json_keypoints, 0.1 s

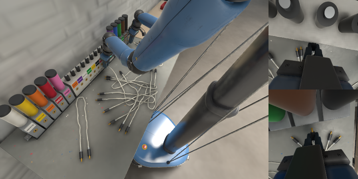R 559 -397 908, 27 1 -96, 4 -100 0, 14. L 562 -43 904, 27 2 -96, 4 -100 0, 14. Base. Camera 99 460 1507, 25 -55 -80, -88 -47 5
{"right": {"points": [525.8, -397.7, 1023.3, 557.9, -379.8, 907.8, 559.1, -413.9, 907.9]}, "left": {"points": [529.8, -44.5, 1019.8, 562.7, -59.6, 904.1, 561.3, -25.6, 904.3]}, "base": [0.0, 0.0, 0.000]}

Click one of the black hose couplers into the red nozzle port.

{"right": {"points": [537.1, -395.6, 1023.0, 569.3, -384.8, 907.5, 570.0, -404.8, 907.5]}, "left": {"points": [531.7, -44.2, 1019.9, 565.0, -52.5, 904.5, 564.1, -32.2, 904.5]}, "base": [0.1, 0.1, 0.000]}
